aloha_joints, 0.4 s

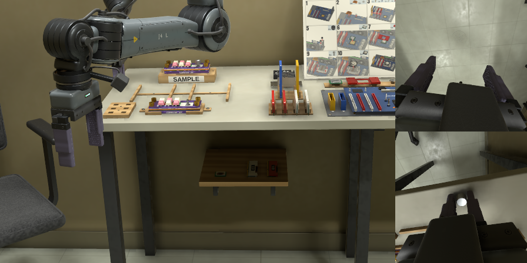R joints 57 1 -148 13 -33 36 124, 570 -258 15, 0 0 -100, 28 -96 0, 24. L joints 0 2 70 101 5 -102 -75, 166 627 169, 0 0 -100, 0 -100 0, 94. Torso joints 585. Base. Camera -470 1595 616, 36 -87 -35, -93 -37 -5
[-0.008, 0.036, 1.218, 1.757, 0.092, -1.788, -1.307, 1.00, 1.001, 0.024, -2.580, 0.222, -0.572, 0.622, 2.159, 0.26, 0.585, 0.000, 0.000, 0.000]

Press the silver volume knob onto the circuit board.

[-0.008, 0.036, 1.218, 1.757, 0.092, -1.788, -1.307, 1.00, 1.005, 0.025, -2.563, 0.225, -0.586, 0.613, 2.141, 0.13, 0.585, 0.000, 0.000, 0.000]
